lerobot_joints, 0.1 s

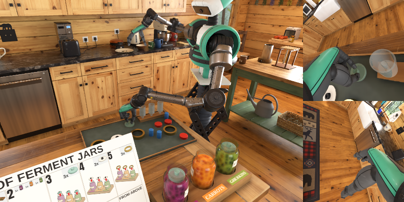R joints 93 64 -72 121 -110 89 -121, 433 -215 1273, -1 0 -100, 100 -7 0, 96, tips 15 -12 123, 21 106 124, 4 106 125, -13 107 122, -28 104 102. L joints 9 42 -10 95 56 -62 -21, 465 297 954, -1 -1 -100, -87 50 0, 5, tips 15 -31 124, 16 -58 125, 6 -44 70, -10 -40 61, -21 -39 55. Torso joints 420. Base. Camera 371 1212 1547, -3 -89 -46, -100 3 1
{"right_j1.pos": 93.1, "right_j2.pos": 64.1, "right_j3.pos": -72.3, "right_j4.pos": 121.3, "right_j5.pos": -110.0, "right_j6.pos": 89.0, "right_j7.pos": -121.3, "right_grip.pos": 100, "right_thumb_x.pos": 15.0, "right_thumb_y.pos": -12.1, "right_thumb_z.pos": 123.1, "right_index_x.pos": 21.1, "right_index_y.pos": 105.7, "right_index_z.pos": 124.2, "right_middle_x.pos": 4.0, "right_middle_y.pos": 106.3, "right_middle_z.pos": 125.3, "right_ring_x.pos": -12.5, "right_ring_y.pos": 106.7, "right_ring_z.pos": 121.6, "right_little_x.pos": -28.1, "right_little_y.pos": 104.4, "right_little_z.pos": 102.2, "left_j1.pos": 9.0, "left_j2.pos": 41.6, "left_j3.pos": -10.5, "left_j4.pos": 95.0, "left_j5.pos": 56.2, "left_j6.pos": -61.5, "left_j7.pos": -21.3, "left_grip.pos": 5, "left_thumb_x.pos": 15.3, "left_thumb_y.pos": -31.0, "left_thumb_z.pos": 124.1, "left_index_x.pos": 15.8, "left_index_y.pos": -58.2, "left_index_z.pos": 125.1, "left_middle_x.pos": 6.3, "left_middle_y.pos": -44.0, "left_middle_z.pos": 69.6, "left_ring_x.pos": -9.7, "left_ring_y.pos": -40.2, "left_ring_z.pos": 61.5, "left_little_x.pos": -20.7, "left_little_y.pos": -39.4, "left_little_z.pos": 55.4, "t1.pos": 420.0, "forward.pos": 0.0, "left.pos": 0.0, "turn_left.pos": 0.0}

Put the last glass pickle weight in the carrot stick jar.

{"right_j1.pos": 93.1, "right_j2.pos": 64.1, "right_j3.pos": -72.3, "right_j4.pos": 121.4, "right_j5.pos": -109.9, "right_j6.pos": 89.0, "right_j7.pos": -121.2, "right_grip.pos": 100, "right_thumb_x.pos": 14.9, "right_thumb_y.pos": -12.0, "right_thumb_z.pos": 123.1, "right_index_x.pos": 21.1, "right_index_y.pos": 105.6, "right_index_z.pos": 124.3, "right_middle_x.pos": 3.9, "right_middle_y.pos": 106.3, "right_middle_z.pos": 125.3, "right_ring_x.pos": -12.6, "right_ring_y.pos": 106.7, "right_ring_z.pos": 121.6, "right_little_x.pos": -28.2, "right_little_y.pos": 104.3, "right_little_z.pos": 102.2, "left_j1.pos": 7.8, "left_j2.pos": 43.6, "left_j3.pos": -8.3, "left_j4.pos": 98.7, "left_j5.pos": 56.1, "left_j6.pos": -63.4, "left_j7.pos": -17.7, "left_grip.pos": 0, "left_thumb_x.pos": 16.3, "left_thumb_y.pos": -43.0, "left_thumb_z.pos": 121.1, "left_index_x.pos": 17.8, "left_index_y.pos": -47.2, "left_index_z.pos": 122.1, "left_middle_x.pos": 6.3, "left_middle_y.pos": -44.0, "left_middle_z.pos": 66.6, "left_ring_x.pos": -9.7, "left_ring_y.pos": -40.2, "left_ring_z.pos": 58.5, "left_little_x.pos": -20.7, "left_little_y.pos": -39.4, "left_little_z.pos": 53.4, "t1.pos": 420.0, "forward.pos": -0.1, "left.pos": -0.1, "turn_left.pos": 0.0}
